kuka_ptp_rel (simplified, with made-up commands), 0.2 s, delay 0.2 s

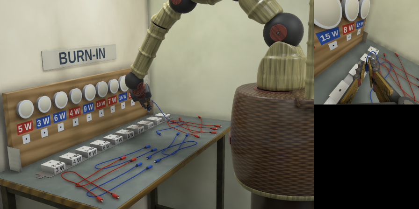R joints 23 43 45 61 -86 49 -58, 607 -472 906, -2 -81 -58, -95 -16 27, 10. Torso joints 340. Base. Camera 238 1284 1309, 17 -96 -22, -98 -17 -3

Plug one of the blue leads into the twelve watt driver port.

PTP_REL {A1 4.81, A2 2.61, A3 6.75, A4 -5.02, A5 -22.39, A6 7.61, A7 16.71}
GRIP(0.0)
